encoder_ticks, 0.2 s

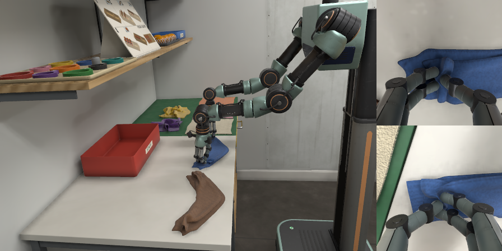R joints 33 -5 50 5 -80 -117, 591 -153 20, 4 16 -99, -49 86 12, 0, tips 0 -3 141, 12 10 145, -12 -1 141. L joints 32 -6 51 3 -80 65, 587 140 19, 5 -16 -99, -47 -87 12, 1, tips 0 10 144, 12 -9 145, -12 -7 144. Torso joints 802. Base. Camera 398 1406 630, 18 -93 -32, -98 -17 -7
2425,1991,2614,2102,1138,713,0,0,-3,141,12,10,145,-12,-1,141,2414,1974,2629,2088,1137,2786,1,0,10,144,12,-9,145,-12,-7,144,802,0,0,2048

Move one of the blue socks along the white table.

2434,1988,2600,2087,1141,717,33,0,-29,145,12,27,146,-12,22,147,2426,1974,2609,2078,1140,2789,33,0,26,146,12,-25,146,-12,-27,146,802,0,0,2048
